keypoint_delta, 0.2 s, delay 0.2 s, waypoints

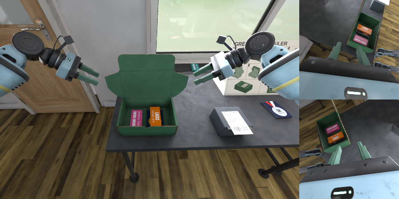R 202 302 422, -71 69 15, 21 0 98, 50. L -226 299 413, 71 68 16, 22 0 -98, 48. Base. Head 0 46. Camera 509, 0 72 70, 100 0 0

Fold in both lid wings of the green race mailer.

R484516504502499505500499497 L515516506 B500500500 E501500
